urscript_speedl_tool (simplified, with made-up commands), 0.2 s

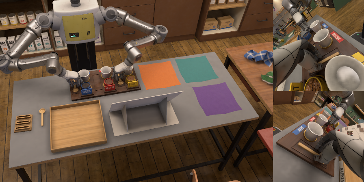R -376 1369 1293, 2 100 0, 96 -2 26, 21, tips 15 32 134, 26 69 135, 7 69 136, -11 44 71. L -75 1372 1371, 0 100 1, 96 -1 29, 20, tips 16 -33 134, 25 -69 136, 7 -69 135, -11 -44 71. Base. Camera 2231, 3 74 67, 100 -3 0

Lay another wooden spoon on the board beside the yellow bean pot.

right: speedl(in_tool([-0.001, 0.001, -0.084, 0.00, 0.00, 0.00]), a=5)
right: rq_move(204)
right: set_thumb([0.000, 0.000, 0.000])
right: set_index([0.000, 0.000, 0.000])
right: set_middle([0.000, 0.000, -0.005])
right: set_ring([0.000, 0.000, 0.000])
left: speedl(in_tool([0.002, 0.002, -0.016, 0.00, 0.00, 0.00]), a=5)
left: rq_move(205)
left: set_thumb([0.000, 0.000, 0.000])
left: set_index([0.000, 0.000, 0.000])
left: set_middle([0.000, 0.000, 0.000])
left: set_ring([0.000, 0.000, 0.000])
set_base([0.000, 0.000, 0.00])
